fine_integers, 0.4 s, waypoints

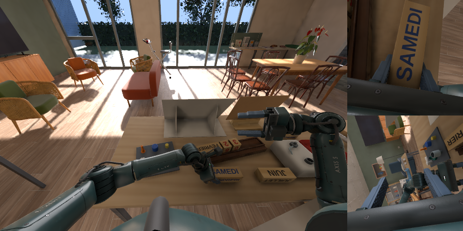R 409 -290 296, 39 87 -29, -11 -26 -96, 73. L 351 -224 44, -6 -61 -79, -100 8 1, 48. Base. Camera 115 -9 584, 79 -8 -61, -10 -99 0
40870,-28952,29647,-18300,3865,-2957,7268,35117,-22382,4423,17565,-19090,5895,4776,0,0,0

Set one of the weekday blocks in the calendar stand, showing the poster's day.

41267,-27578,30261,-17932,5439,2297,7268,37206,-18684,11688,16412,-17312,7263,3788,-9,14,-1
